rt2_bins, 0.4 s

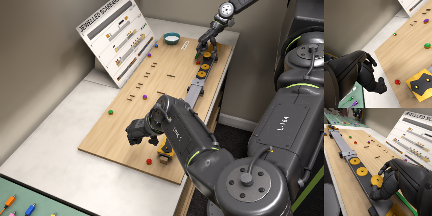R 383 -277 74, -22 37 -90, 86 50 0, 20, tips 14 17 91, 14 60 92, 5 37 55, -8 35 49, -18 34 44. L 431 297 128, 0 0 -100, -100 0 0, 22, tips 14 -15 90, 13 -64 91, 5 -36 62, -8 -34 55, -17 -33 50. Base. Camera 190 703 744, 28 -64 -71, -93 -37 -3

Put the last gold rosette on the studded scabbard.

0 124 130 124 132 124 128 240 128 128 128 128 128 128 128 128 128 128 128 128 128 128 128 128 128 128 128 128 128 185 128 128 128 128 128 128 128 128 128 128 128 128 128 128 128 128 128 128
